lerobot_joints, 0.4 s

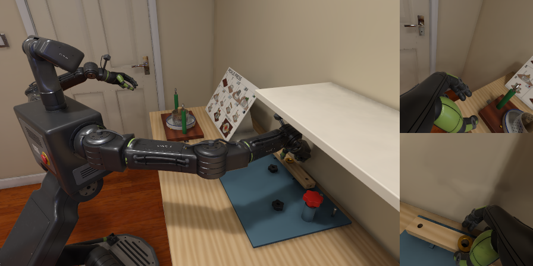R joints 90 63 -92 44 106 -45 20, 619 -582 69, 26 37 -89, 81 -58 -1, 48, tips 15 16 124, 24 78 125, 7 78 125, -10 40 66, -21 39 59. L joints 60 77 -40 125 63 -62 101, 501 271 210, 43 -63 -64, -82 -57 1, 36, tips 15 -21 124, 24 -72 126, 7 -72 125, -10 -40 66, -21 -39 60. Torso joints 351. Base. Camera -221 -816 637, 66 56 -50, 64 -77 -1
{"right_j1.pos": 89.6, "right_j2.pos": 62.8, "right_j3.pos": -92.2, "right_j4.pos": 44.3, "right_j5.pos": 105.8, "right_j6.pos": -45.5, "right_j7.pos": 20.1, "right_grip.pos": 50, "right_thumb_x.pos": 15.1, "right_thumb_y.pos": 15.6, "right_thumb_z.pos": 124.1, "right_index_x.pos": 24.0, "right_index_y.pos": 78.4, "right_index_z.pos": 124.8, "right_middle_x.pos": 6.6, "right_middle_y.pos": 77.9, "right_middle_z.pos": 125.1, "right_ring_x.pos": -10.0, "right_ring_y.pos": 40.3, "right_ring_z.pos": 65.9, "right_little_x.pos": -21.5, "right_little_y.pos": 39.1, "right_little_z.pos": 59.1, "left_j1.pos": 60.3, "left_j2.pos": 77.3, "left_j3.pos": -40.4, "left_j4.pos": 124.8, "left_j5.pos": 62.7, "left_j6.pos": -61.6, "left_j7.pos": 101.5, "left_grip.pos": 38, "left_thumb_x.pos": 15.2, "left_thumb_y.pos": -20.8, "left_thumb_z.pos": 124.4, "left_index_x.pos": 23.9, "left_index_y.pos": -72.1, "left_index_z.pos": 125.5, "left_middle_x.pos": 6.6, "left_middle_y.pos": -72.0, "left_middle_z.pos": 124.8, "left_ring_x.pos": -9.6, "left_ring_y.pos": -40.0, "left_ring_z.pos": 65.9, "left_little_x.pos": -21.1, "left_little_y.pos": -38.6, "left_little_z.pos": 59.9, "t1.pos": 350.7, "forward.pos": 0.0, "left.pos": 0.0, "turn_left.pos": 0.0}

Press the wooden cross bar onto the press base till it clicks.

{"right_j1.pos": 89.3, "right_j2.pos": 62.0, "right_j3.pos": -92.1, "right_j4.pos": 42.2, "right_j5.pos": 105.5, "right_j6.pos": -45.5, "right_j7.pos": 19.2, "right_grip.pos": 50, "right_thumb_x.pos": 15.2, "right_thumb_y.pos": 15.8, "right_thumb_z.pos": 124.1, "right_index_x.pos": 24.0, "right_index_y.pos": 78.0, "right_index_z.pos": 124.8, "right_middle_x.pos": 6.6, "right_middle_y.pos": 78.0, "right_middle_z.pos": 125.0, "right_ring_x.pos": -10.0, "right_ring_y.pos": 40.4, "right_ring_z.pos": 65.5, "right_little_x.pos": -21.3, "right_little_y.pos": 38.8, "right_little_z.pos": 58.3, "left_j1.pos": 60.3, "left_j2.pos": 77.3, "left_j3.pos": -40.4, "left_j4.pos": 124.9, "left_j5.pos": 62.7, "left_j6.pos": -61.6, "left_j7.pos": 101.5, "left_grip.pos": 38, "left_thumb_x.pos": 15.3, "left_thumb_y.pos": -20.5, "left_thumb_z.pos": 124.6, "left_index_x.pos": 23.7, "left_index_y.pos": -72.8, "left_index_z.pos": 125.6, "left_middle_x.pos": 6.6, "left_middle_y.pos": -72.0, "left_middle_z.pos": 124.8, "left_ring_x.pos": -9.6, "left_ring_y.pos": -39.9, "left_ring_z.pos": 65.9, "left_little_x.pos": -20.8, "left_little_y.pos": -38.6, "left_little_z.pos": 59.8, "t1.pos": 350.8, "forward.pos": -0.1, "left.pos": 0.2, "turn_left.pos": 0.0}
